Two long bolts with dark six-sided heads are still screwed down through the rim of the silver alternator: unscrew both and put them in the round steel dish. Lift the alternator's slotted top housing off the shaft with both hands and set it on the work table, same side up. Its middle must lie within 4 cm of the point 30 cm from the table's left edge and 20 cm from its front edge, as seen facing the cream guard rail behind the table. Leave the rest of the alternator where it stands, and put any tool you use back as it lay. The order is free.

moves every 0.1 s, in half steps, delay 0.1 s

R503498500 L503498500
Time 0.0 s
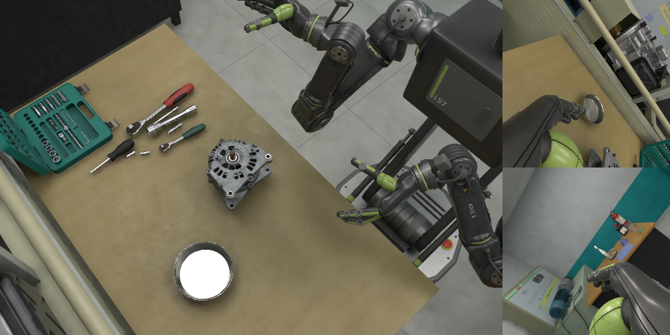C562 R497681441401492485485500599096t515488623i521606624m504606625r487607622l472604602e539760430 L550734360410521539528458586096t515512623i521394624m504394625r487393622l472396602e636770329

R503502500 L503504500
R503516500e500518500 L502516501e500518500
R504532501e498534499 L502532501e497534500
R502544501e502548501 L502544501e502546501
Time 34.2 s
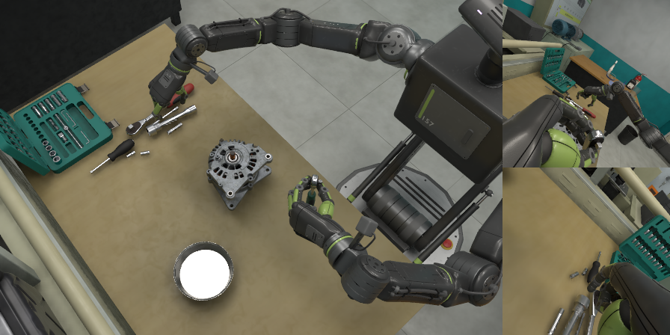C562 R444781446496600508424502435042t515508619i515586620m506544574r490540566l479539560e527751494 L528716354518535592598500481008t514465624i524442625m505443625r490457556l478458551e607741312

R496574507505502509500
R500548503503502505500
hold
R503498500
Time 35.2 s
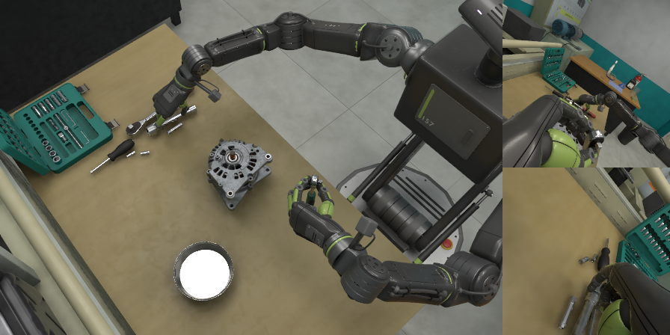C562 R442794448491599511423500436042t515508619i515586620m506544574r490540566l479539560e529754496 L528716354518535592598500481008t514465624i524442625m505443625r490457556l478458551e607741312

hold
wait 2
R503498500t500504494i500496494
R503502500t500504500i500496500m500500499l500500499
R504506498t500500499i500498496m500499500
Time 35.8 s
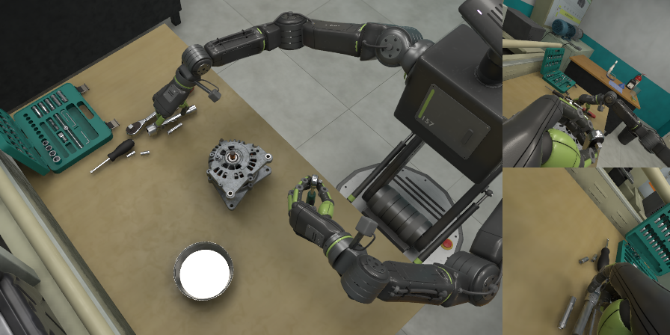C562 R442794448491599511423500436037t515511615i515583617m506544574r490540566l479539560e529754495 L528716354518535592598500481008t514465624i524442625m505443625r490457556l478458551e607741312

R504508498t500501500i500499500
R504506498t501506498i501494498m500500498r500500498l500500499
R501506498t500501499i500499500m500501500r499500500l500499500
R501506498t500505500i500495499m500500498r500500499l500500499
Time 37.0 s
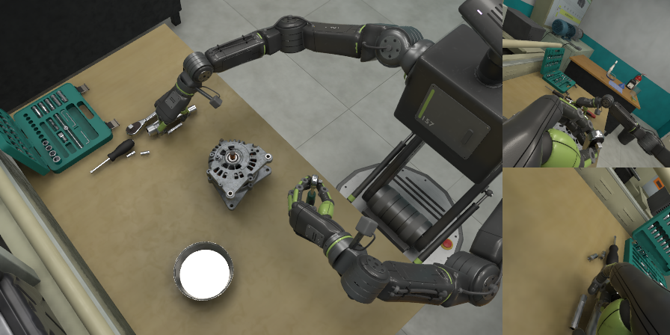C562 R443801447491599511424500436035t515513613i515581614m506543574r490540566l479539559e530757495 L528716354518535592598500481008t514465624i524442625m505443625r490457556l478458551e607741312

R501506498
R503506500
R504508501
R503508500
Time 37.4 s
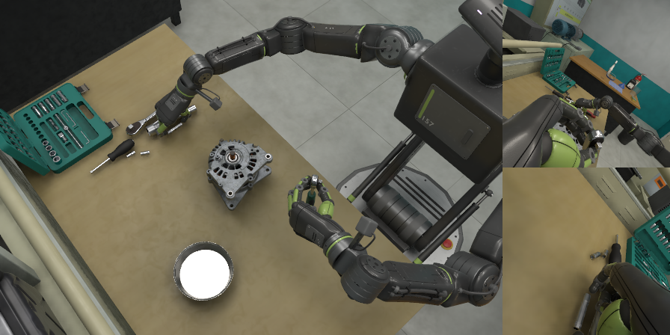C562 R443803447491599510424500436036t515511613i515582613m506543574r490540566l479539560e530758494 L528716354518535592598500481008t514465624i524442625m505443625r490457556l478458551e607741312

R503508500
R503506500
R503496500
Rt501500500
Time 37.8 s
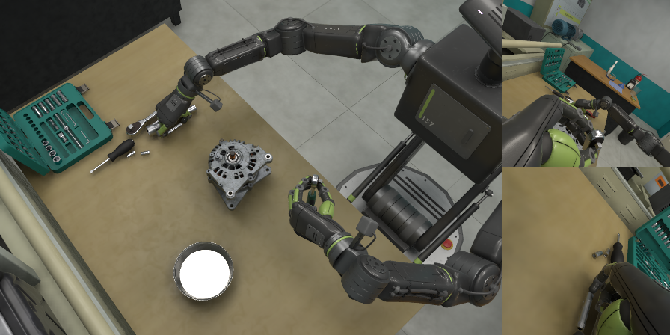C562 R443804447491599511424500436036t514511612i515582613m506543574r490540566l479539560e530758494 L528716354518535592598501481008t514465624i524442625m505443625r490457556l478458551e607741312

hold
hold
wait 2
R503498500t500501499i500499500
R504502498t500504499i501496499m500500499r500500499l500500499
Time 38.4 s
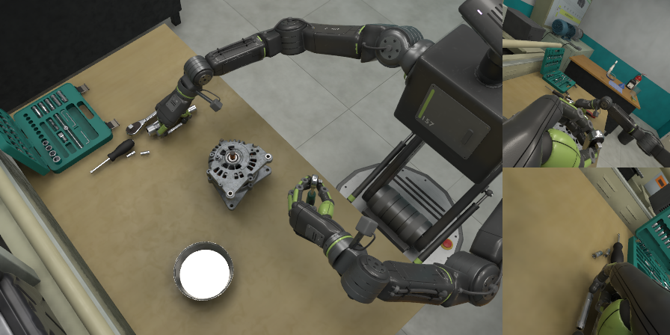C562 R443804447491599510424500436036t515511612i515582613m506543574r490540566l479539560e530758494 L528716354518535592598501481008t514465624i524442625m505443625r490457556l478458551e607740312

Rt500502497i501498497m500501500r500501500l501500500
R503500500502500501500t500504500i501496500m500500499r500500499l500500499
Rt501508499i501493499m500500497r500500497l500500498
Rt500499499i499501499m500500501r500500501l500500501
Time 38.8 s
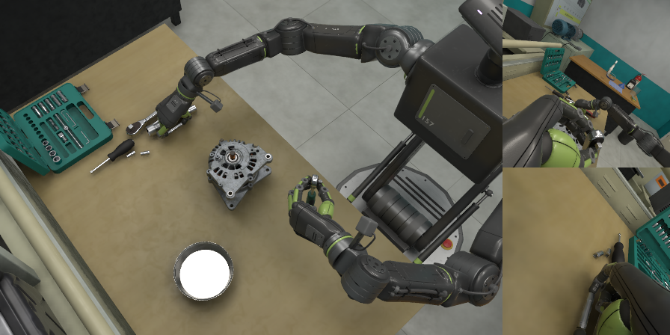C562 R442804447491599511424500436031t515515610i516578612m506544574r490540565l479539559e530758494 L528716354518535592598500481008t514465624i524442625m505443625r490457556l478458551e607740312

Rt500497499i499503499r500500501l500500501
Rt500496499i499504499m500500502
hold
Rt501504497i501496497
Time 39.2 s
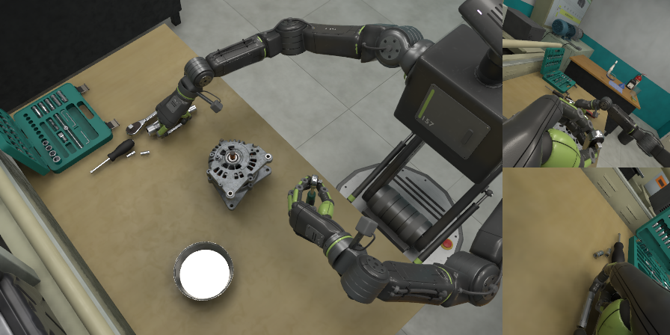C562 R443805447491599511423500436034t515513609i515581610m506544574r490540566l478539559e530758494 L528716354518535592598500481008t514465624i524442625m505443625r490457556l478458551e607740312

R503498500t501506497i501494497
R503500500
Rt499500500i500499500
Rt499502501i500497500m500500497r500500498l501500498
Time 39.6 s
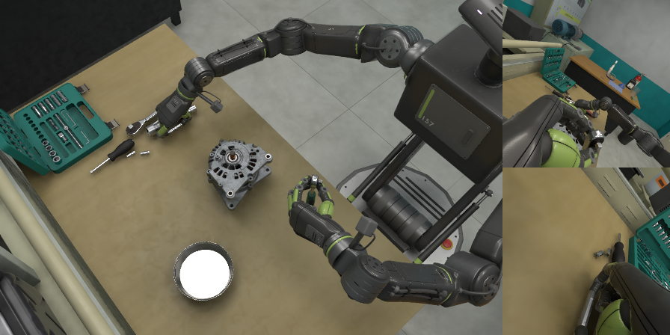C562 R443805447491599511423500436029t516517607i516577608m506544574r490540566l478539559e530759494 L528716354518535592598500481008t514465624i524442625m505443625r490457556l478458551e607741312

Rr500500497
Rt501505499i501496498m500500497l501500497
Rm500500497r500500497
Rm500500497r500500497l500500498
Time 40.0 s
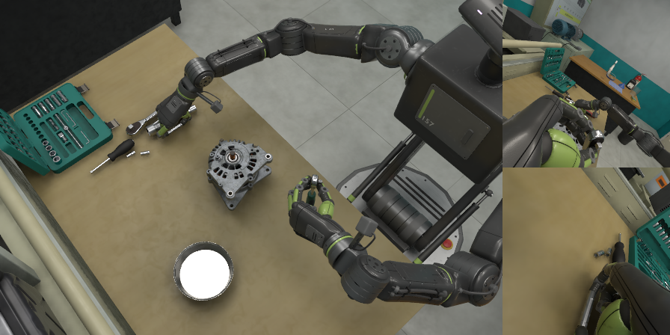C562 R443805447491599511423500436028t516517607i516577608m506544571r490540563l479539557e531759494 L528716354518535592598500481008t514465624i524442625m505443625r490457556l478458551e607741312

Rm500500497r500500497l500500498
Rt500503499i500496499m500500497r500500497l500501498
Rm500500497r500501498l500501498
hold
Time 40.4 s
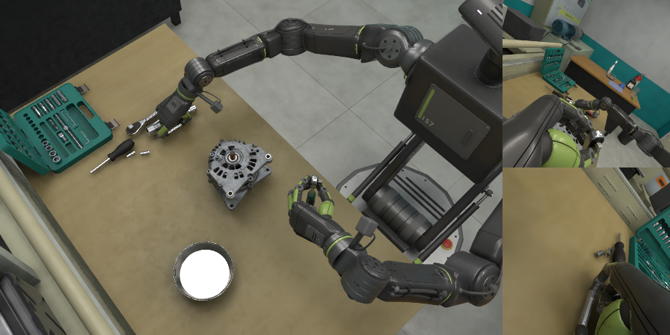C562 R443805447491599511423500436028t516517607i516577607m506544567r491540559l479540554e530759494 L528716354518535592598500481008t514465624i524442625m505443625r490457556l478458551e607741312

R504496498m500501498r499501499l500501499
R510494490
R517492483
R521494478r500501499l500500499
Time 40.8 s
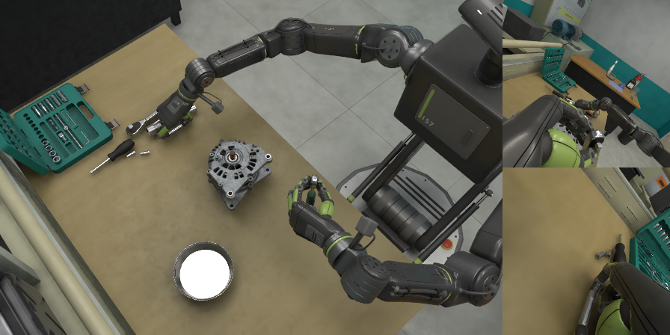C562 R444805445491599511423500436028t517518607i516577607m506545565r490541558l478541553e531759495 L528716354518535592598500481008t514465624i524442625m505443625r490457556l478458551e607741312

R522496476
R519496477
R518498478
R517500483 Li498511496m500511495
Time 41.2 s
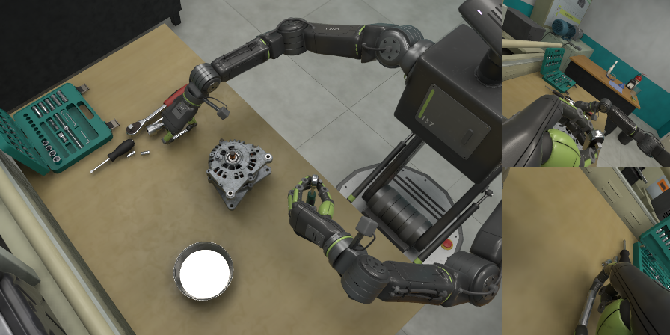C562 R448805440490599511423500436028t517518607i516577607m506545565r490542557l478541552e531759495 L528716354518535592598500481008t514465624i524442625m505443625r490457556l478458551e607740312

R513500487
hold
hold
hold
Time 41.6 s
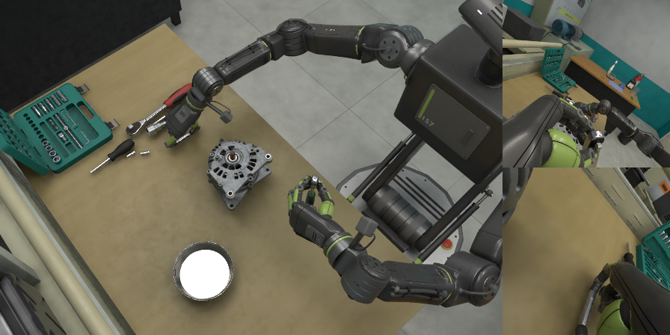C562 R449805439491599511423500436028t517518607i516577607m506545565r490542557l478541552e532760495 L528716354518535592598500481008t514465624i524442625m506443625r490457556l478458551e607740312

R503492500t500502500i500498500
R503488500t501500500i500499500
R503488500t500498501i500502502
R503488500t499495503i499504505
R503486500t498496503i499504506
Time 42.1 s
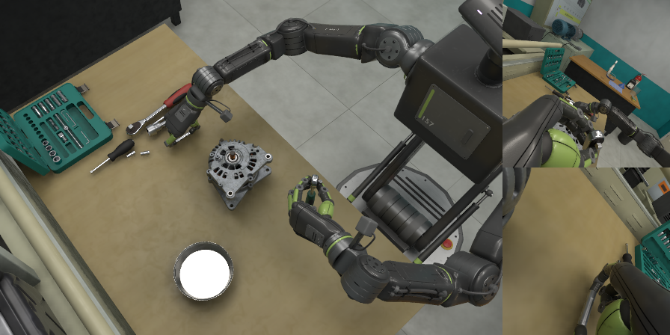C562 R449804439491599511423500436031t517516607i516579609m506545565r490542557l478541552e531759495 L528716354518535592598500481008t514465624i524442625m506443625r490457556l478458551e607740312

R503482500t499496503
R503476500t499498503i500501501m500499504r500499503l500500502
R503472500m500499506r500497503l501498503
R503480500m500499507r500499506l501499505
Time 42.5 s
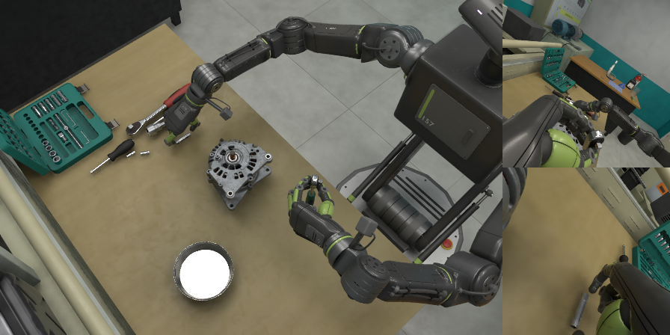C562 R449800439491599511423500436037t515511612i515582614m506544567r490541559l478541553e531758495 L528716354518535592598500481008t514465624i524442625m506443625r490457556l478458551e607740312

Rm500500505l500500503
Rm500500503l500500503
Rm500500502r500500502
R503498500499496502500t501505495i501494494r500500502l501499502
